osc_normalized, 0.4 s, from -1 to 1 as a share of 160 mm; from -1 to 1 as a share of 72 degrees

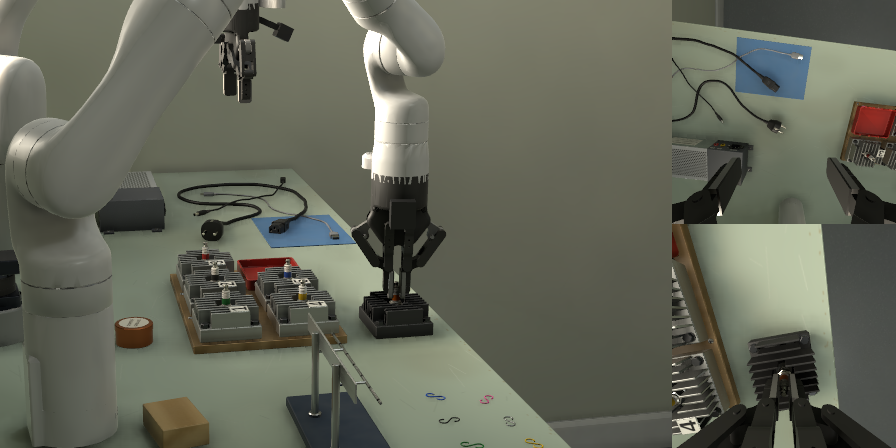R 516 -136 68, -1 0 -100, 96 -30 -1, 9. L 432 357 260, 0 0 -100, 0 -100 0, 85. Camera -68 -1459 511, 34 91 -25, 94 -35 1

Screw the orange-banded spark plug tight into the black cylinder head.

[-0.002, 0.000, -0.001, -0.001, 0.001, -0.392, 1.00, 0.000, 0.000, 0.000, 0.000, 0.000, 0.000, -1.00]
